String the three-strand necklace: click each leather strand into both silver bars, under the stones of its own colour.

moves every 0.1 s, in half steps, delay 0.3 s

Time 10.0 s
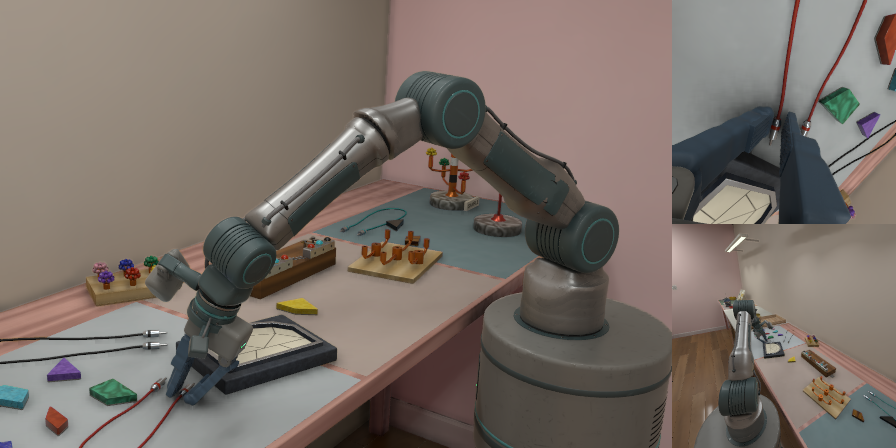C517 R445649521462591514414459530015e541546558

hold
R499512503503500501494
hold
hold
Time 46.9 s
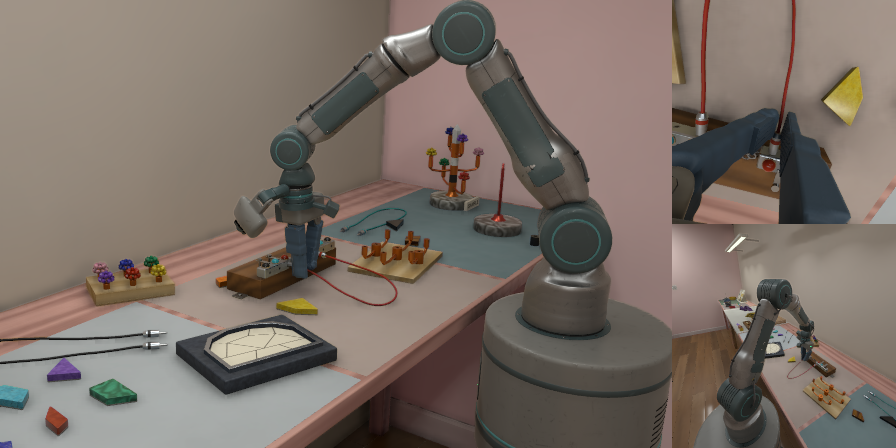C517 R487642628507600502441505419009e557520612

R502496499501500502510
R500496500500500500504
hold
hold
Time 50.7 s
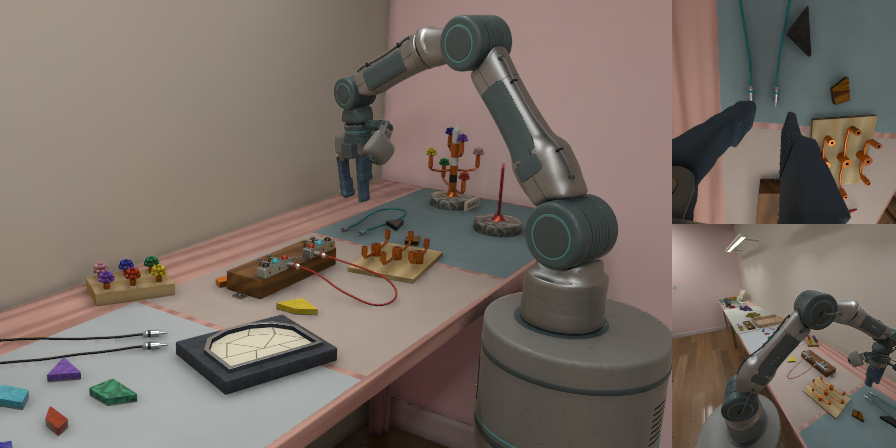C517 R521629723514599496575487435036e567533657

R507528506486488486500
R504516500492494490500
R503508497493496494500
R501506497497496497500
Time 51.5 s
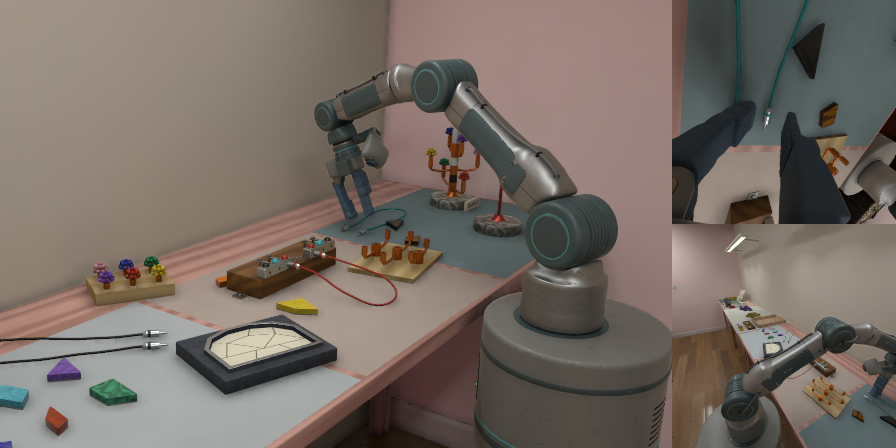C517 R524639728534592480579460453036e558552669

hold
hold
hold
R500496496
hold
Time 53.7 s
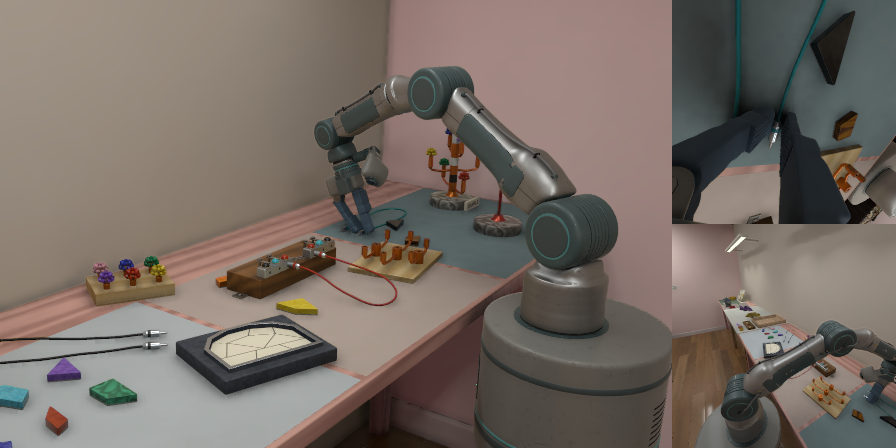C517 R525650727534592480579461453014e557555671

hold
R505504496499500498500
R505504496499500498497
hold
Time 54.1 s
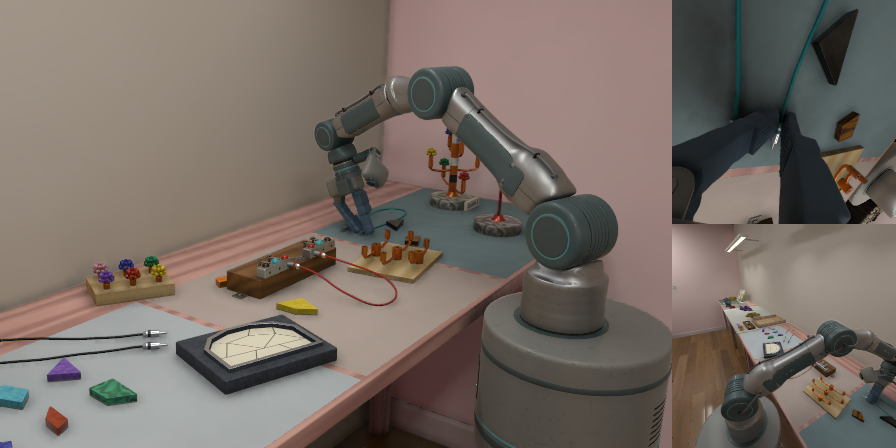C517 R525650727534592479579460453009e557555671

hold
R505492496
R505476496
R503454497
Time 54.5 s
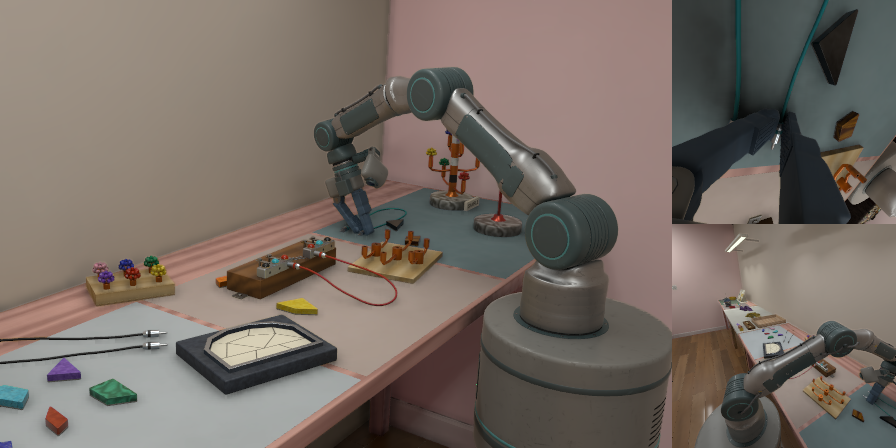C517 R525650727535591479578460453008e557555671

R500436496
R500418496
R499406498
R501402497
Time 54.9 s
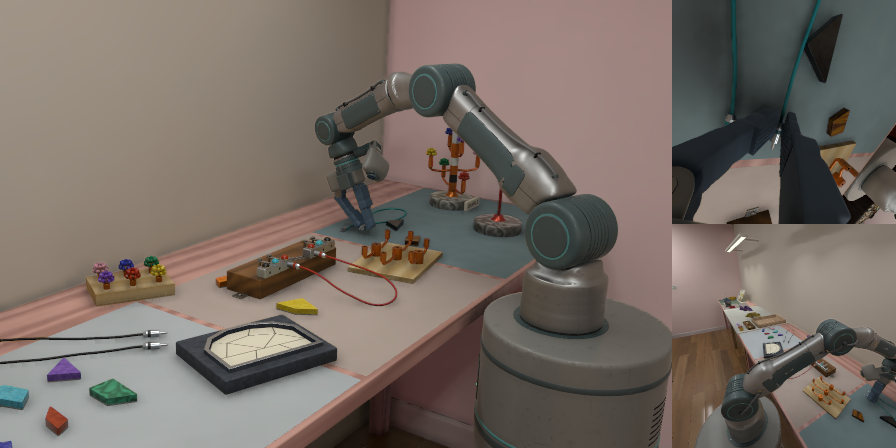C517 R526643727535591479578459453008e558552670

R501408497
R501420497
R501434497
R501460497
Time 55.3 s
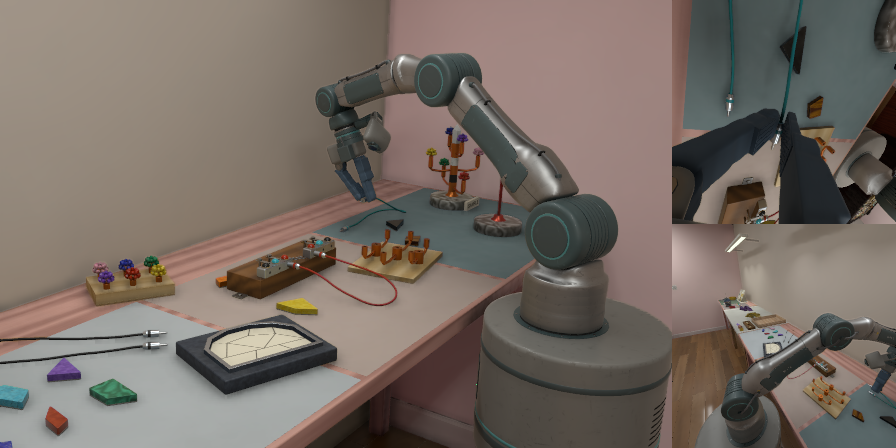C517 R526625727534592479579460453008e560547667

hold
R501498497
hold
hold
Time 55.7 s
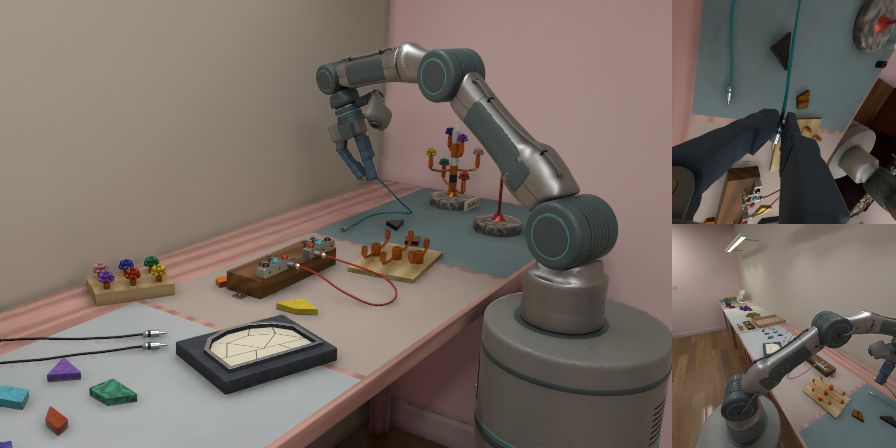C517 R525616727535591479578460453008e561545666

R497494486506502504500
R490492474513506510500
R483480464519510516500
R480472461523512521500
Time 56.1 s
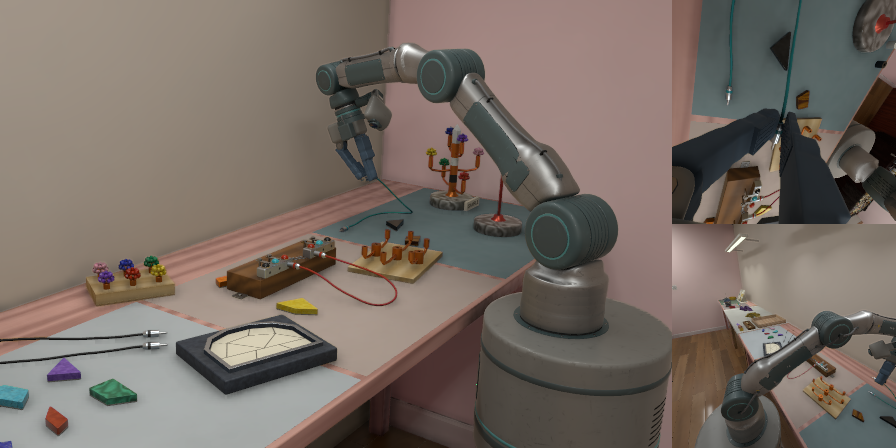C517 R525617727534592480579460452008e561544665

R478462459527514524500
R475456458528516528500
R474448461526516528500
R475444463524516529500
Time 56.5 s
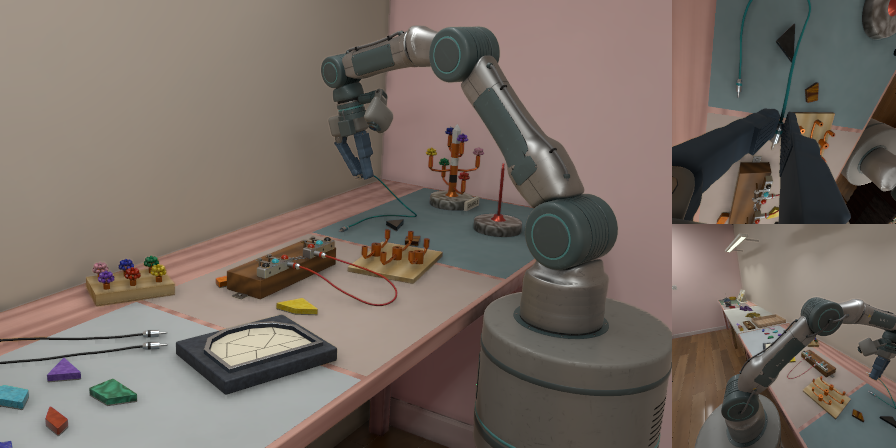C517 R521612720521598492578479441008e568530653

R472442462523518530500
R471440460521518532500
R472436457520520533500
R472434455515520533500
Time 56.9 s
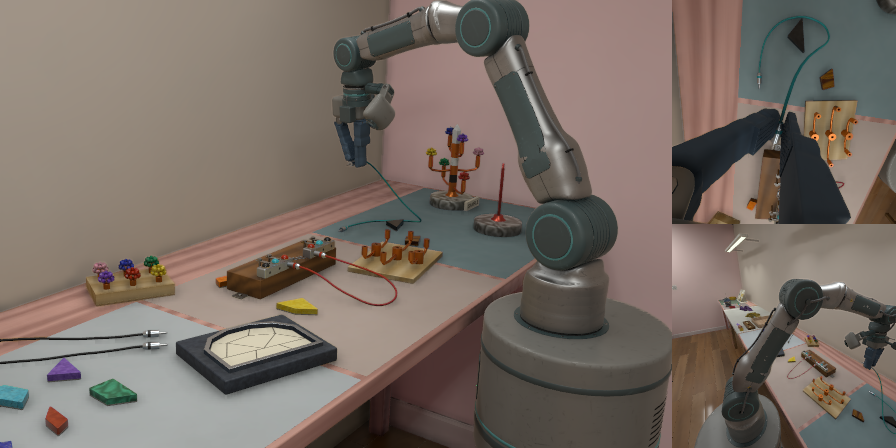C517 R515602712501600509572505431008e577517638

R470432452513520533500
R467432449511520534500
R468430440507522534500
R465430432503522535500
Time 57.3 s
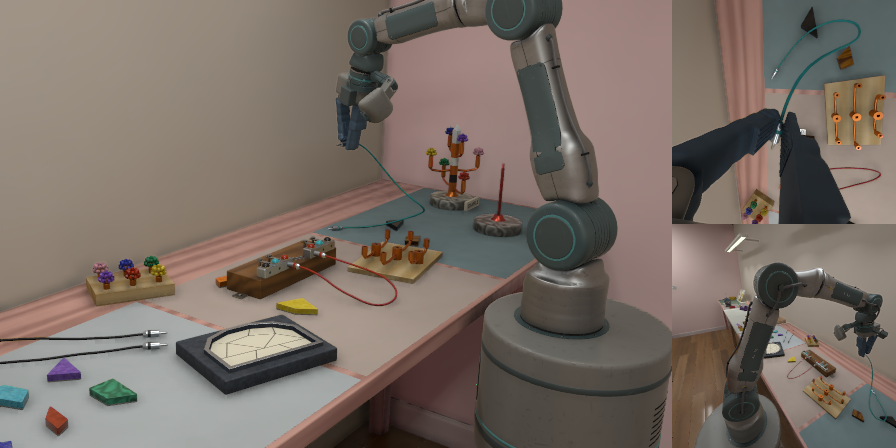C517 R509589704481596522558529424008e588510624

R463434422499522535500
R462442410494524533500
R463458396488524530500
R464474387482524526500
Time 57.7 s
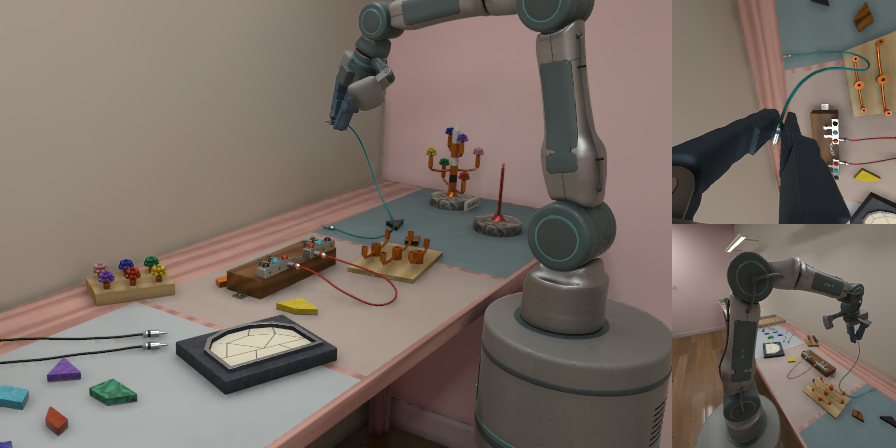C517 R502576691463588530536543417008e598506612

R468498386476522522500
R472522386472522517500
R477546388469522510500
R483560393469524504500
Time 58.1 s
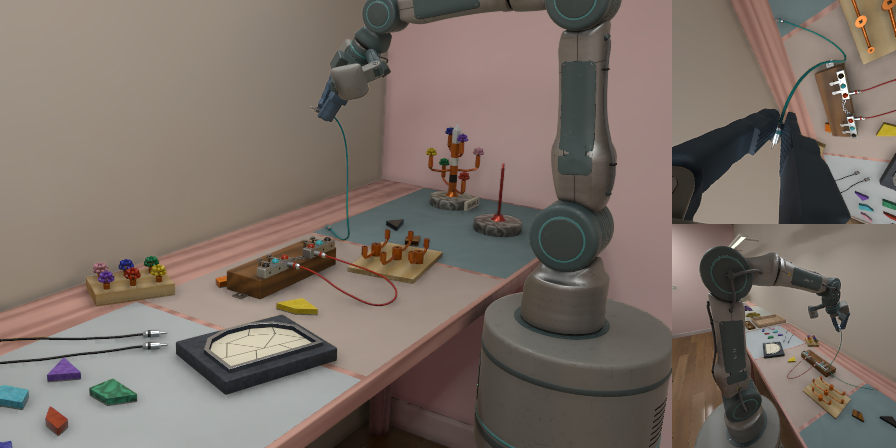C517 R494570669452583529513539409008e606505604

R487572402468524495500
R492582409468524491500
R496588418471526486500
R498592423474526482500
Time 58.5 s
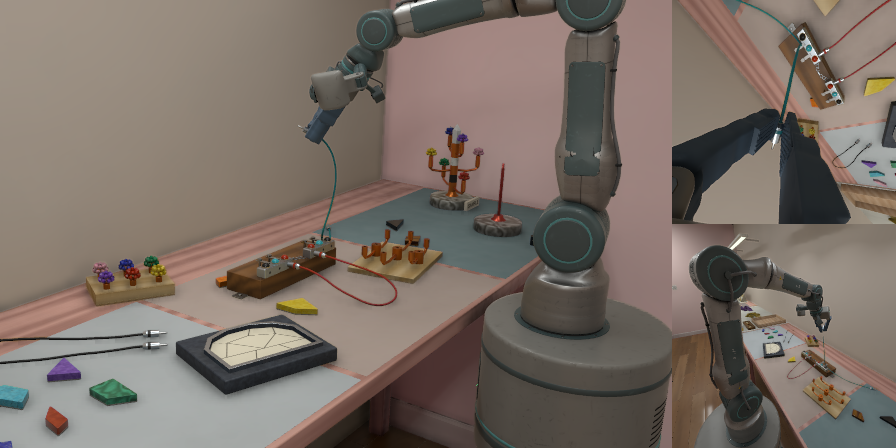C517 R490581648453586520495520402008e606505603

R499592432477526479500
R501594437478528476500
R501594444482528475500
R504594449485528474500
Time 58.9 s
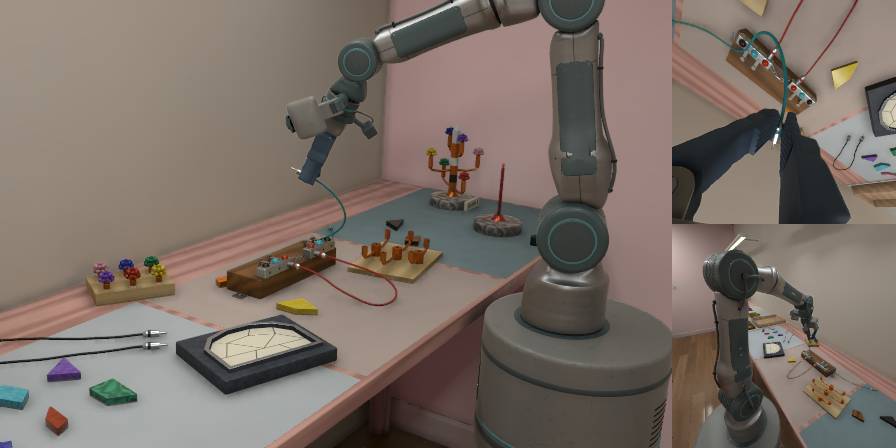C517 R488600633466593510478503402008e596506605

R502596456489528472500
R502596463493528472500
R499588475497526475500
R499576486498522479500
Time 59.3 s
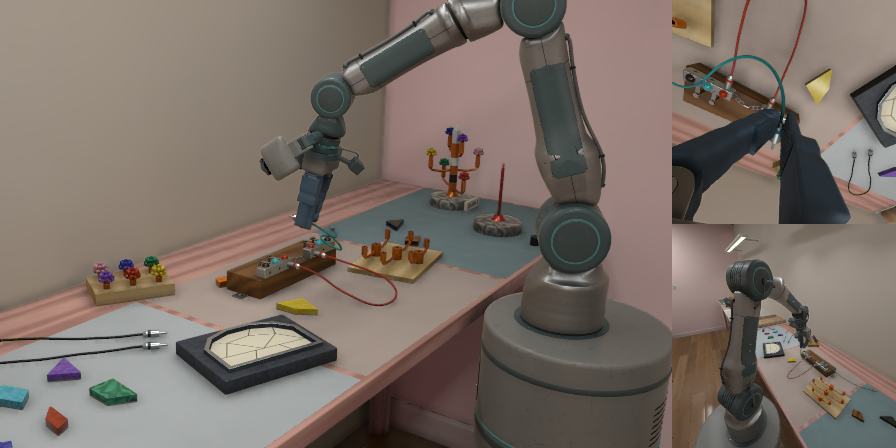C517 R488620622485599505459498409008e579510606

R497556499499516486500
R498540505499508492500
R498522507
R501514504
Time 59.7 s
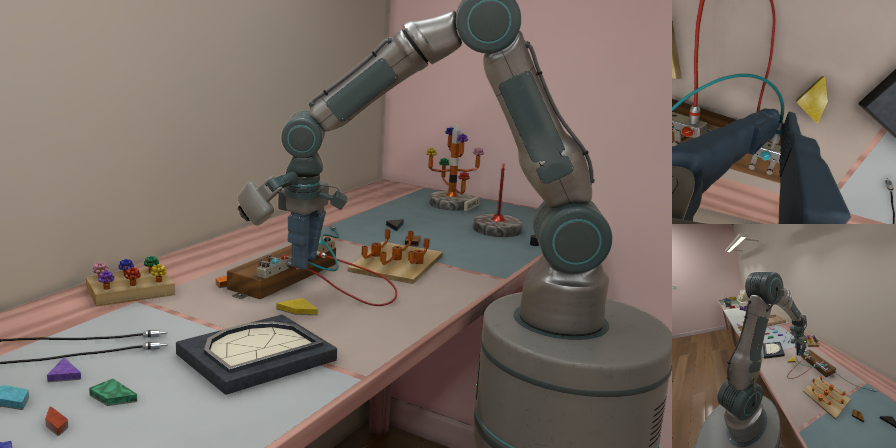C517 R487635618501600504446504416008e566515607

hold
hold
hold
hold
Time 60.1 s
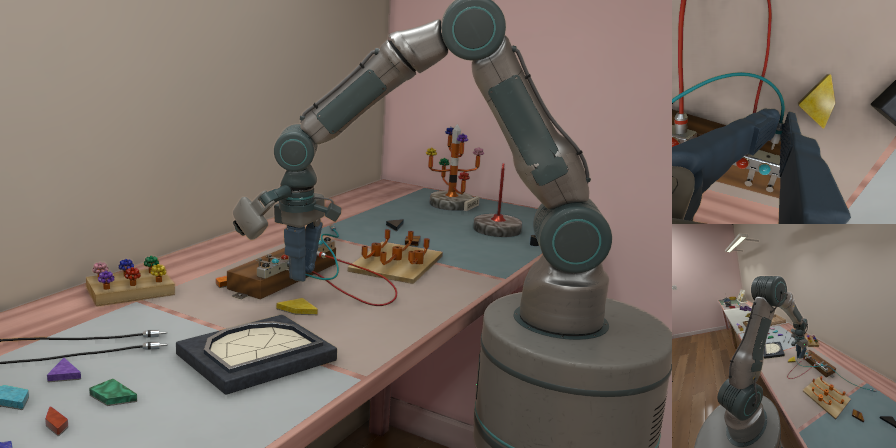C517 R487640619503600504444505417008e560518608

hold
R503498503
R504498505
hold
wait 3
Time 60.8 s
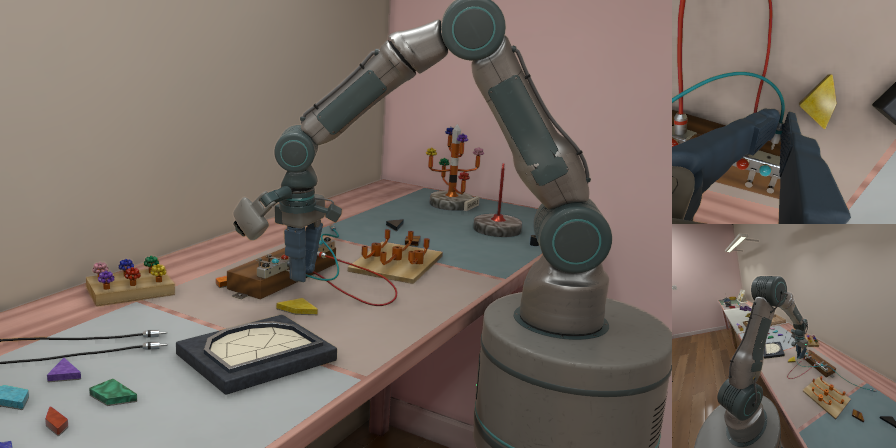C517 R487640620503600504444505417008e560518608

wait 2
R493498505500502500500
R486498508
R486498508500502500500
R491496506
R496496506
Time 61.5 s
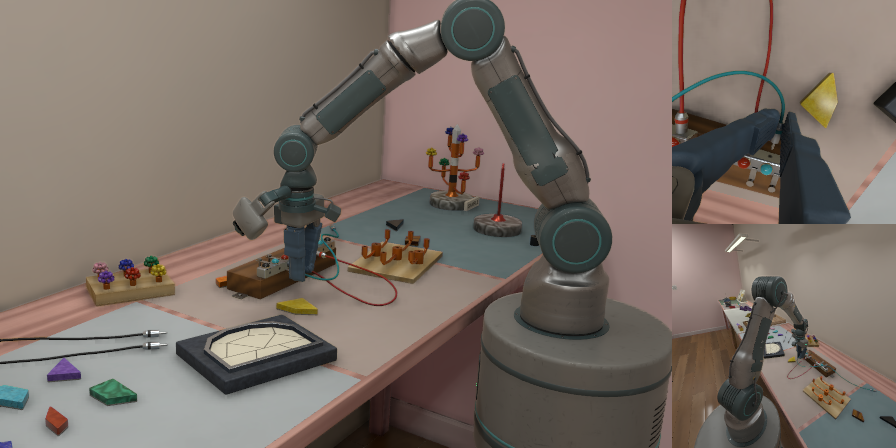C517 R485640621503600504444505418008e559519608

R494498507
R494498507
R494498507
R494496507
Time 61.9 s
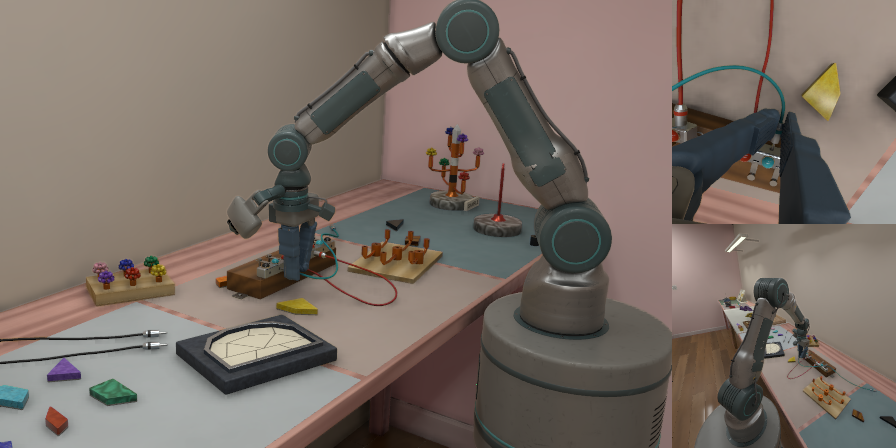C517 R483640622503600504443505418008e558519609

R492496507
hold
hold
hold
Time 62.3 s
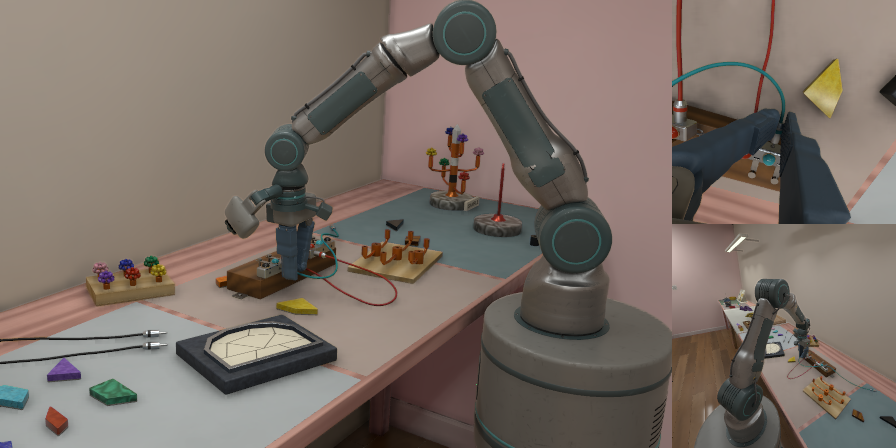C517 R482640623504600504443505418008e556520609

R501496502501500502504
R503498501502500499500
R508500499510500494500
R516504496519502488500
R517506493525502486500
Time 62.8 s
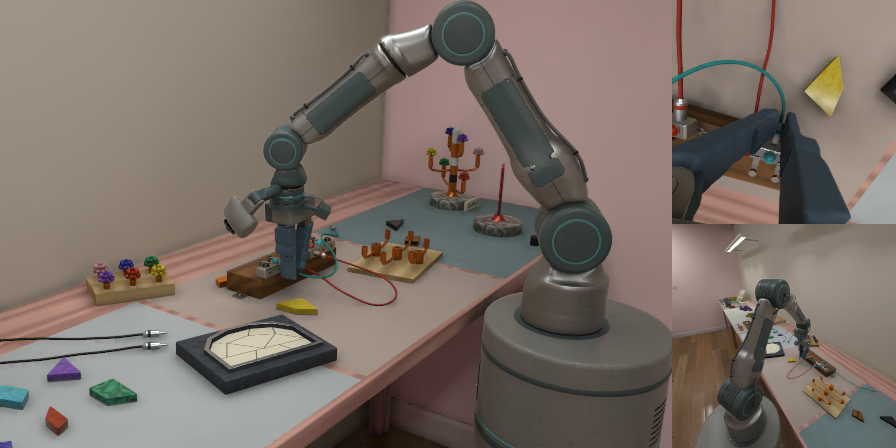C517 R482640623503600504443505418012e556521609

R516506496525500486500
R510502498518500491500
hold
hold
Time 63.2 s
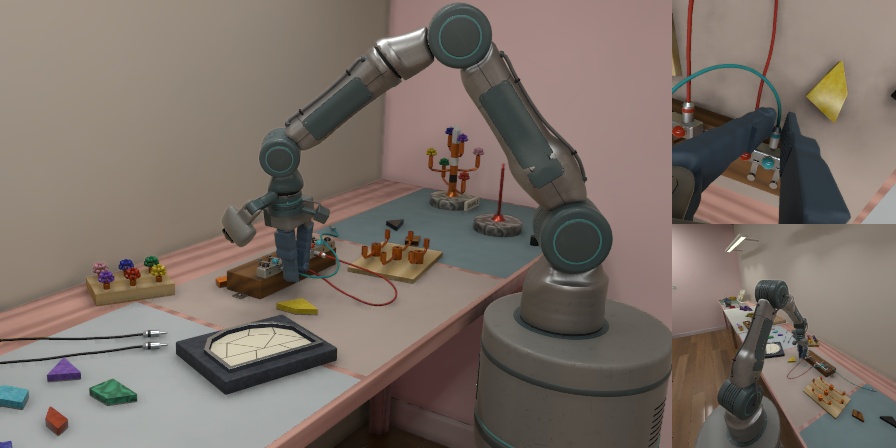C517 R484641622512598516443520420012e553523605

hold
R503498501498500501488
hold
R503498501500500500500
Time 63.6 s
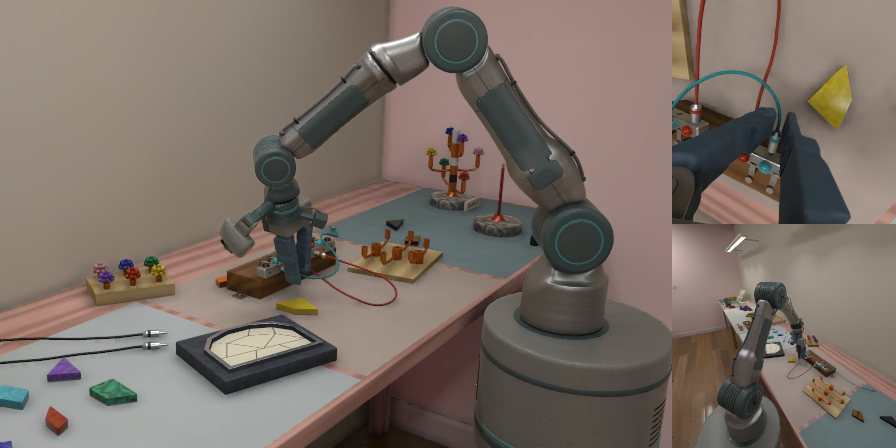C517 R485642622515596522444526421012e552523604

hold
hold
hold
hold
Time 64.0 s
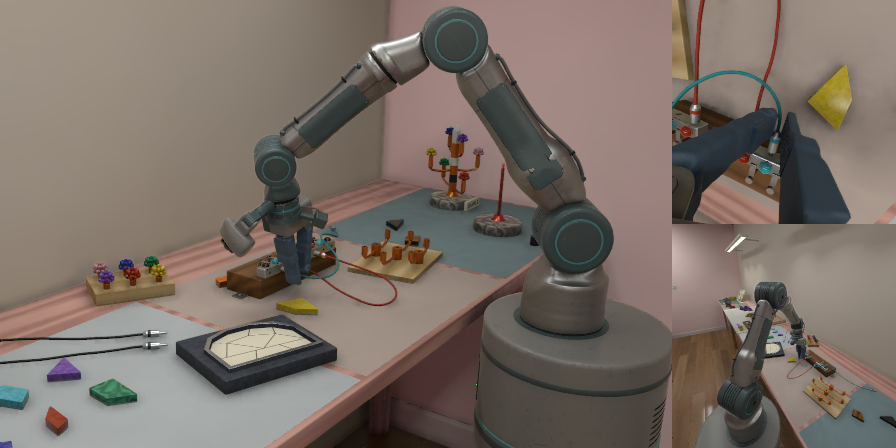C517 R485642622515597521444526421010e552523604

hold
R502494499497502497500
R500494500495502493500
R499494503496502495500
R494496507
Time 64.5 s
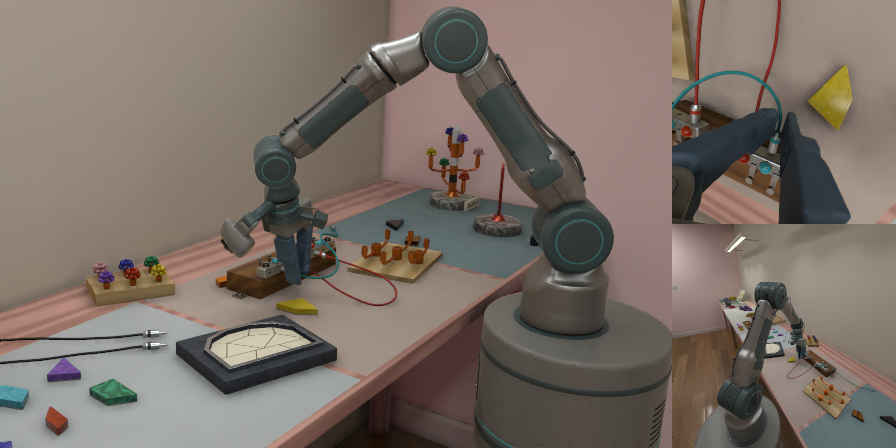C517 R485642622515597521444526421010e552523604

R488496509
R482498514
R479498517
R477498518
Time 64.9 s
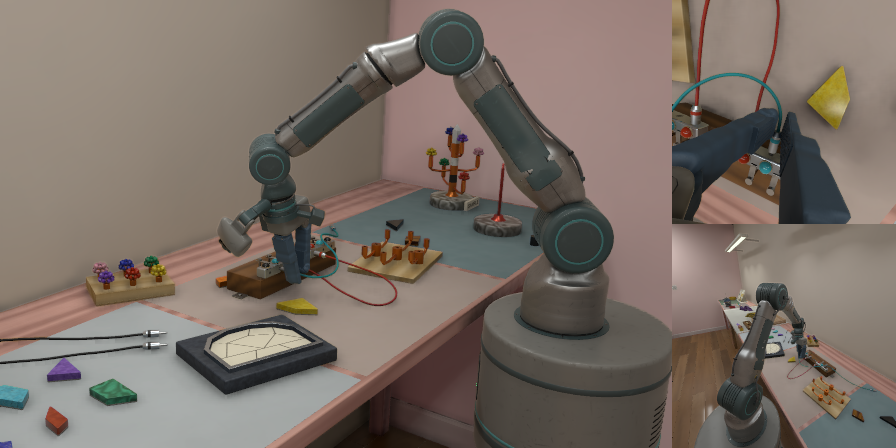C517 R485641622519596519444526422010e550525605

R477496518
hold
hold
R491496506
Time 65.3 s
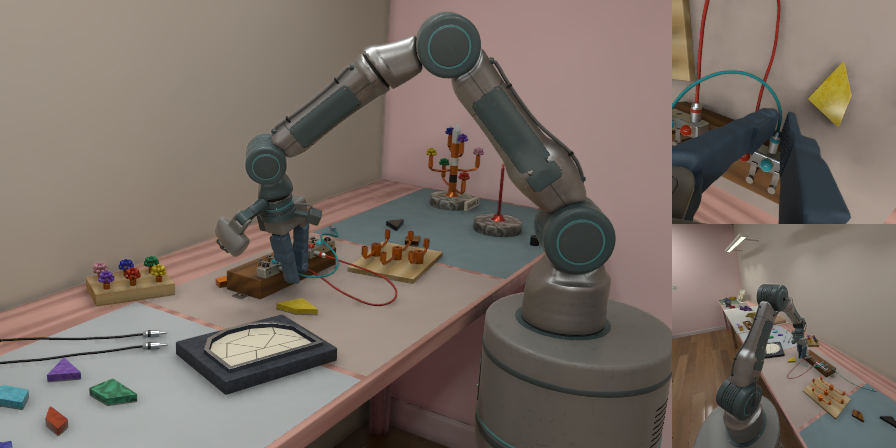C517 R484642623520596518443526422010e548526606

R502496499
R504496499
hold
hold
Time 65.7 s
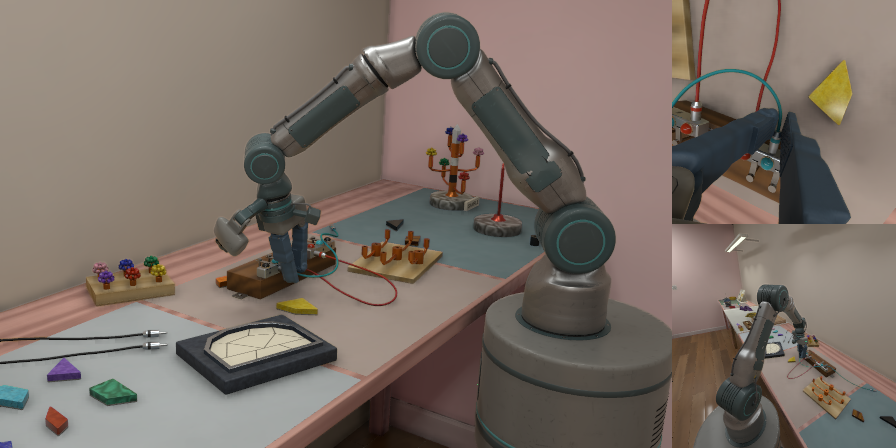C517 R483642623519596518443526422009e549525606

R502496499501500502510
R500496500501500502503
hold
hold
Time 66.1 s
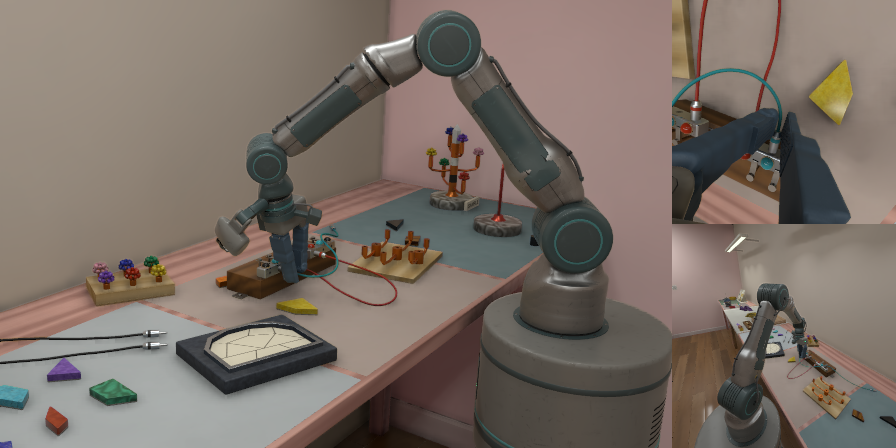C517 R483642623518597519444526422009e550525605

hold
R503498501
hold
hold
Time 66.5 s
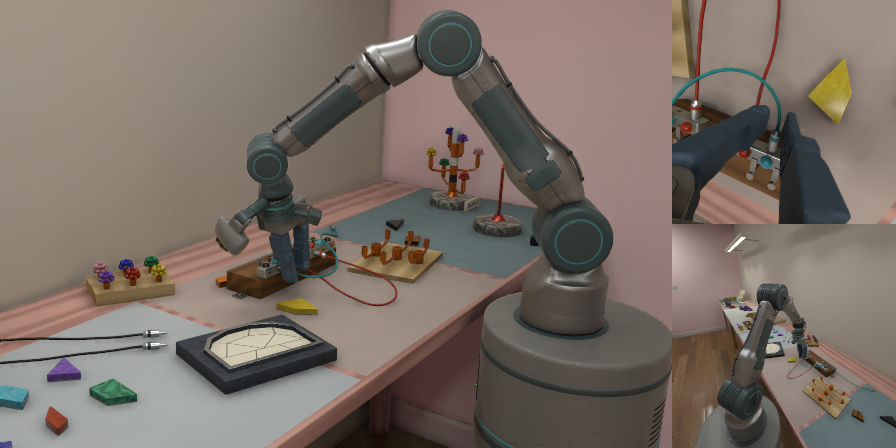C517 R483641623518597519443526422020e550525605

hold
R503476501
R503454501500500504524
R500440504498502516500
R503438514496504527500
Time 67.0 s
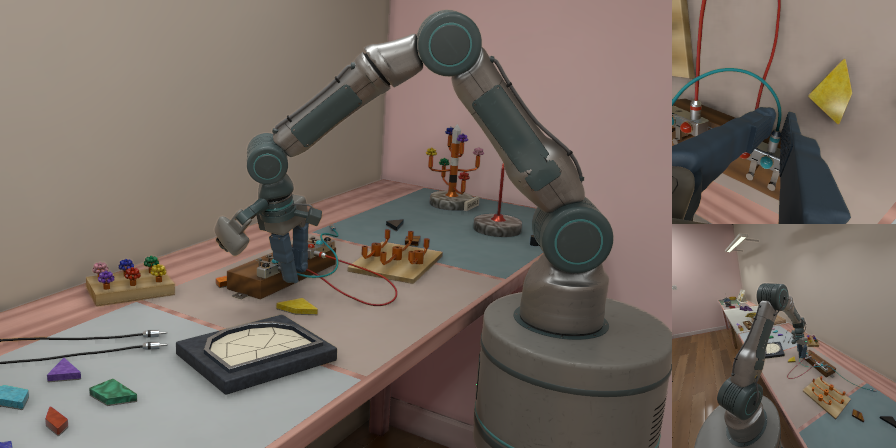C517 R483641623518597519443526422013e550524605

R502438523495506536500
R502440532495508541500
R502442544495510541500
R506446558496510540500
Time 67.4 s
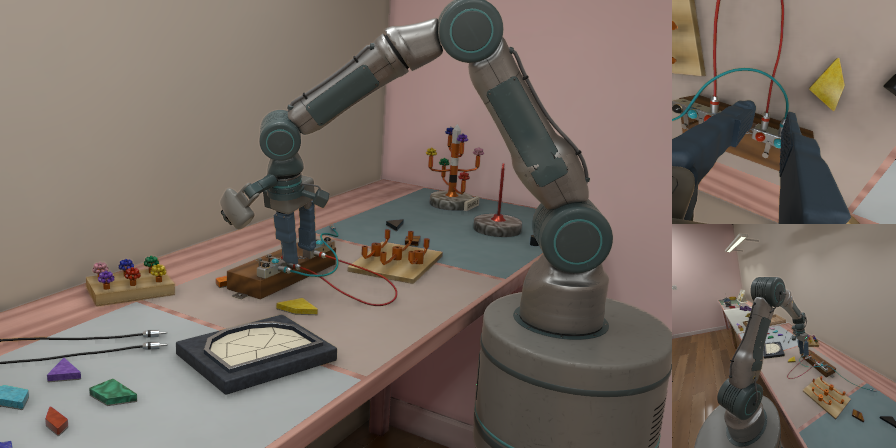C517 R483629625502599516438514423037e563516606

R508450570498510539500
R510452584501512540500
R513456598502514538500
R517462609505516535500
